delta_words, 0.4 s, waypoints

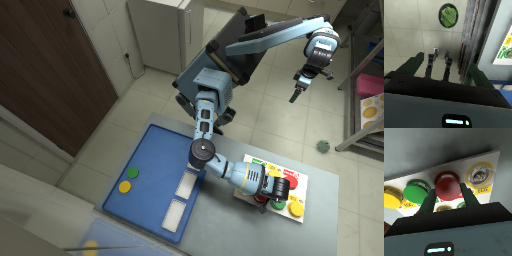R 321 949 199, 4 99 11, -92 -1 38, 58. L 502 755 640, 0 100 0, -52 0 -85, 110. Base. Camera 1009, 0 86 50, 100 0 0

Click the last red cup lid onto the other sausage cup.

R left 1 down 4 near 1 tipnear 6 tipleft 2 close 10 L right 0 B500500500
